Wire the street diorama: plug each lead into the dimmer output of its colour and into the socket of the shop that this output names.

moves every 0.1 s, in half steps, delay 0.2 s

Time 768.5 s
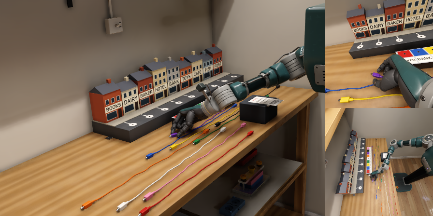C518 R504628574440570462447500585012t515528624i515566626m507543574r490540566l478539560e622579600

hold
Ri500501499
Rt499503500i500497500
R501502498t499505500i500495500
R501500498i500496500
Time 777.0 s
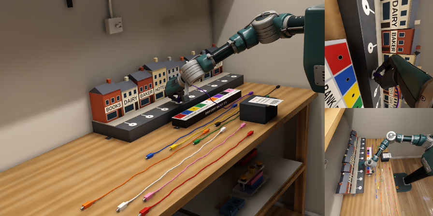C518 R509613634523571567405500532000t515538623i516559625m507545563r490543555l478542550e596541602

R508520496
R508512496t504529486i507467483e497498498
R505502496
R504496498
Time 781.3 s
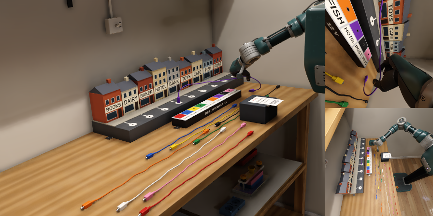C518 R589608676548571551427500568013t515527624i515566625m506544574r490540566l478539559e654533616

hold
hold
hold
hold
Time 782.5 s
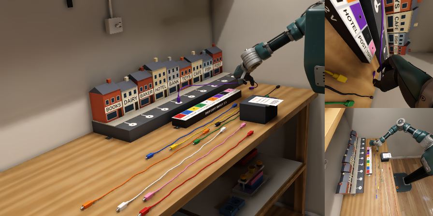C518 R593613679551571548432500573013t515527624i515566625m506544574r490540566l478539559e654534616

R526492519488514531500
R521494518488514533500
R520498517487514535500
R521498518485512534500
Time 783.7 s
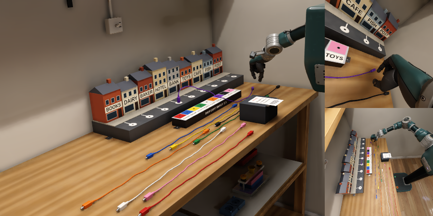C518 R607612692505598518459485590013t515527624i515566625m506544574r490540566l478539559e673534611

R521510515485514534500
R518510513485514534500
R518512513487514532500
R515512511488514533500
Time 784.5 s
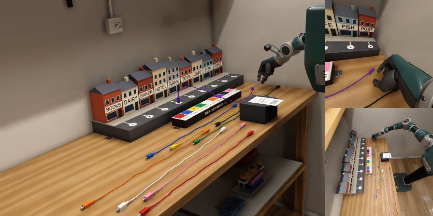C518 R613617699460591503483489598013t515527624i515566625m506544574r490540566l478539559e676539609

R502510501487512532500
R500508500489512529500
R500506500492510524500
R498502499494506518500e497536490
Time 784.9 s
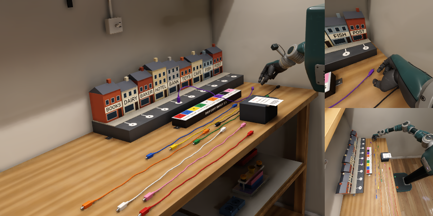C518 R614620700439579500494496600013t515527624i515566625m506544574r490540566l478539559e676547608

R500500497
hold
hold
hold
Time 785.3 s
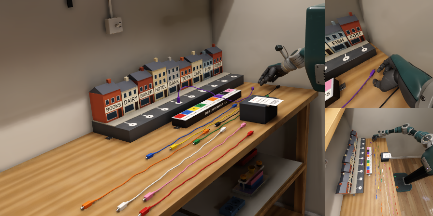C518 R614621700430571499500500600013t515527624i515566625m506544574r490540566l478539559e677552606

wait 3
R498496496
hold
hold
R501496496
hold
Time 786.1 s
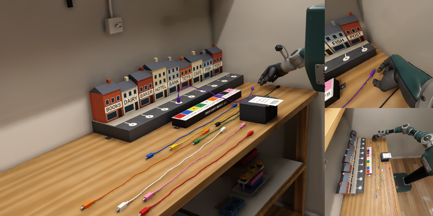C518 R613621700430571499499500600013t515527624i515566625m506544574r490540566l478539559e677552607

hold
R500492497504496495500
R498486496510492490500
R495480496516486482500e502498501
R495478494519482477500e503496500
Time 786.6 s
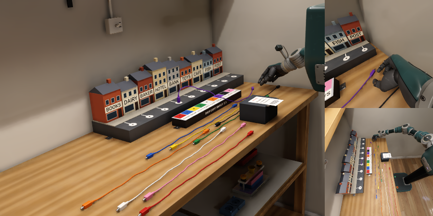C518 R613620700430572499498500600013t515527624i515566625m506544574r490540566l478539559e677552606

R495476494520480475500
R493476493520480475500
R489480492522480474500
R487480491522480474500
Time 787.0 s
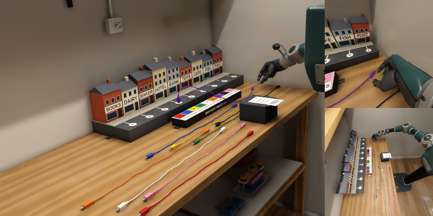C518 R613617700442581501486488598013t515527624i515566625m506544574r490540566l478539559e678549606

R488482489522480474500
R489484487522480474500
R487486488522480474500
R487486488520480475500
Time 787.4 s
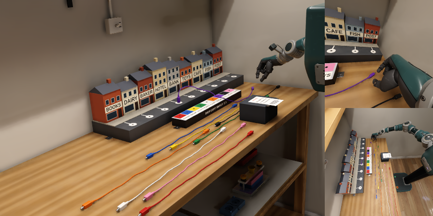C518 R611614699458590507469478593013t515527624i515566625m506544574r490540566l478539559e679545607

R485488487520478475500
R486488485522478474500
R486492485522480474500
R486492485522480474500
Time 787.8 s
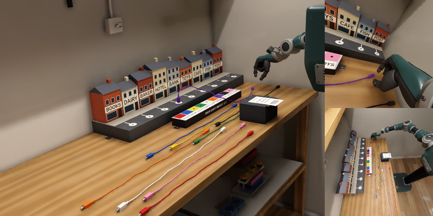C518 R609612698473595515451473583013t515527624i515566625m506544574r490540566l478539559e679543607

R486496485520480472500
R488496486522480474500
R487498488520480475500
R489500487520480475500
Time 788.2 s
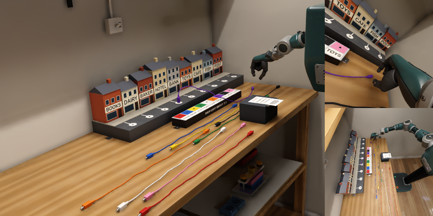C518 R608611697489596527434473570013t515527624i515566625m506544574r490540566l478539559e679542607

R488502489522480474500
R491504489522478474500
R490506490522478474500
R493508493520480475500
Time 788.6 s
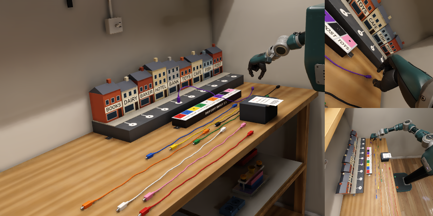C518 R606611696502591540420477556013t515527624i515566625m506544574r490540566l478539559e679542608

R493510493520480475500
R496510495520480475500
R496510495520480475500
R498512496519482477500
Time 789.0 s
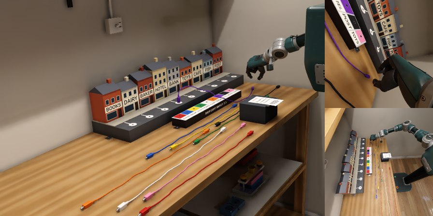C518 R604612696511583554410486540013t515527624i515566625m506544574r490540566l478539559e677544608

R500510497516486482500
R500506497509490487500
R500502497505494494500
hold
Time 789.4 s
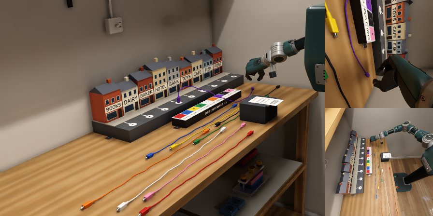C518 R604614696517573566404497527013t515527624i515566625m506544574r490540566l478539559e676545608

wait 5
R502498497
hold
hold
R501500496
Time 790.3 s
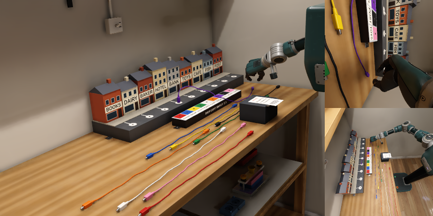C518 R604615696517571568403499525013t515527624i515566625m506544574r490540566l478539559e676545608

hold
R500502497
R497514508501502498500
R497528518
R495538524
R496536522
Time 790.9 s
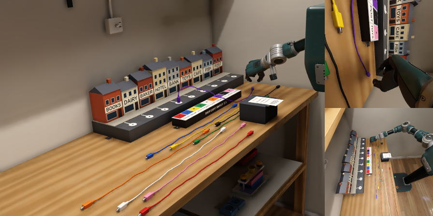C518 R604617698518571568403500526013t515527624i515566625m506544574r490540566l478539559e675546609

R498530516
R501524513e473512507
R503522510e475510507
R503518507e480510503
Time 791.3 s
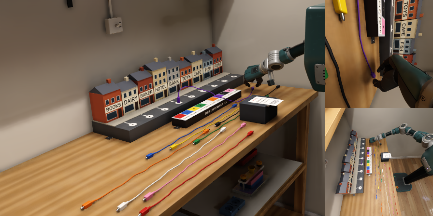C518 R603625702518571568403500526013t515527624i515566625m506544574r490540566l478539559e669550610

R502512501e487508501
Re492504501
Rt501501500i500501500
Rt501501501
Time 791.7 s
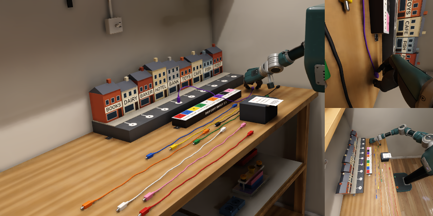C518 R604628704518571568403500526013t514527624i515566625m506544574r490540566l478539559e666552611

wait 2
Rt501503500i500498500
Rt501506500i500496500
Rt501507499i500495500
Rt502506500i501495500
R502502497t501506500i501494500
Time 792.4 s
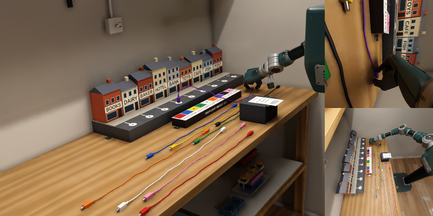C518 R604628704518571568403500526010t514529625i515565625m506544574r490540566l478539559e665552611

Ri501493500
Rt501505500i501493500
Rt501502499i501493499
Rt501512496i502486495m500500499r500500499l501500499
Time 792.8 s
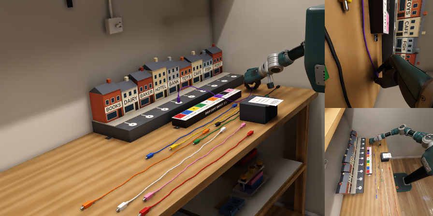C518 R603627704517571569403499525002t514536625i515562626m506544574r490540566l478539559e665552611

Rt503523490i505475489m500500497r500500497l501500497
Rt504531485i507468483
Rm500500497r500500497
Rm500500497r500500497l501500498
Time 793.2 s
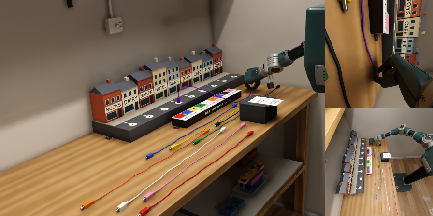C518 R603627705517571569403499525000t515538624i515559626m506544573r490540565l479539558e665552611

Rm500500497r500500497l501501498
Rm500500497r500500497l500500498
Rm500500497r500500497l500500498
hold
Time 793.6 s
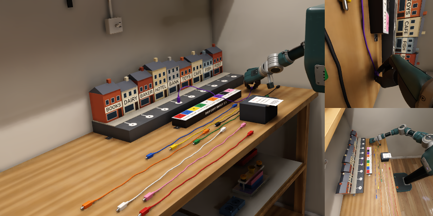C518 R603627705517571569403499525000t515539624i516559626m506544569r490540561l479540555e665552611

Rt504529486m500500497r500501498l500501498
hold
R504500495
R505486494499504502500m500501497r499501499l500501499
R503472492495508506500
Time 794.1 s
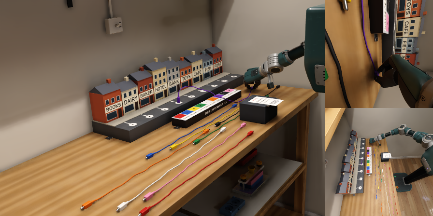C518 R603627705517571569403499525000t515539624i516559626m506544565r491540558l479540552e665552611

R497466490490514517500t503526488i506471486r500501499l500501499
R491472489485520524500t502518493i504479491r500501499l500501499
R490478483484522525500t502513496i503484494r500501499
R488480479484522525500r500501499
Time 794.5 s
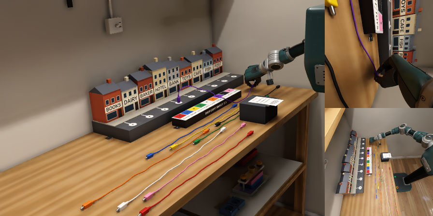C518 R604623704517574565405495531000t515539624i516559626m507545563r490541557l478542552e668550611

R483478475484522528500t502514495r500501499
R481478471484522528500
R479478468483522527500
R476478465483522527500
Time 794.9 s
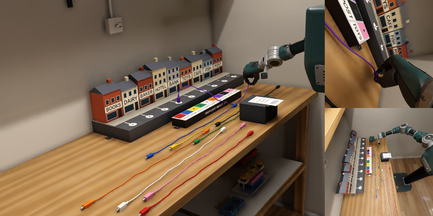C518 R601620700511584554413482547000t515537625i516559626m507545563r490542556l478542551e670550610

R471478462484522528500
R471480459484522528500
R470480456483522527500
R468480455483524527500
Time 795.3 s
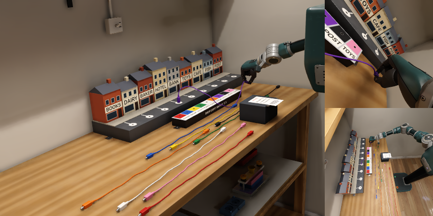C518 R595616694501591542427472562000t515537624i516559626m507545563r490543556l478542551e673550609

R467482454483524527500
R467484454483522527500
R467484454484522528500e501502498
R467486454484522528500
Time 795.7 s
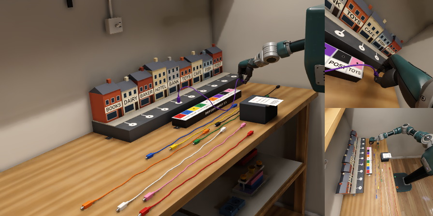C518 R588612685489594532445467577000t515537624i516559626m507545563r490543556l478542551e675551608

R467486454483522527500
R467490454483522527500
R467490457483522527500t503515495
R469492458483522527500
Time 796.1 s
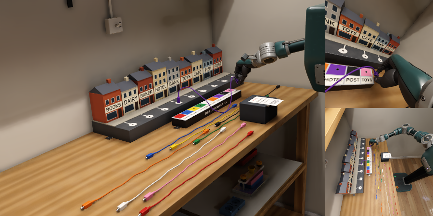C518 R580610675474593524465467588000t515537624i516559626m507545563r490543556l478542551e675552607

R471494459483522527500
R473498463484522528500
R475500467484522528500
R477502471483522527500
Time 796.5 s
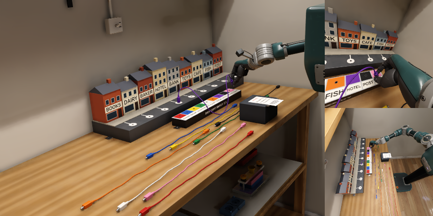C518 R573608667459589518485474595000t515537624i516559626m507545563r490543556l478542551e674555607

R480502473483522527500
R484506478483522527500e492518497
R486508482486522527500e492518497
R489510487487520525500
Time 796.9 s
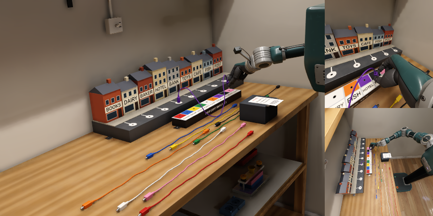C518 R568609661444582516506484599000t515537624i516559626m507545563r490543556l478542551e673560606

R493510490489516519500
R496506495492512514500
R498502496495506506500
hold
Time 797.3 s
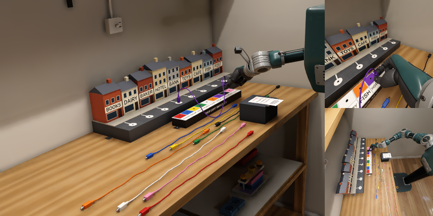C518 R565610658433572517521496598000t515537624i516559626m507545563r490543556l478542551e671564605

hold
hold
Rt504516495i502485495
hold
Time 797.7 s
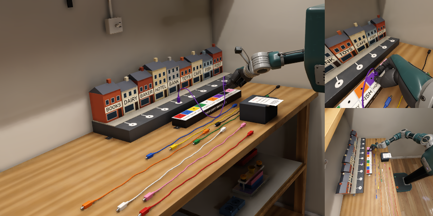C518 R564611658432571518524499597000t515537624i516559626m507545563r490543556l478542551e671565605

hold
hold
R500500497
R486506502498500503500t501514495i502483494
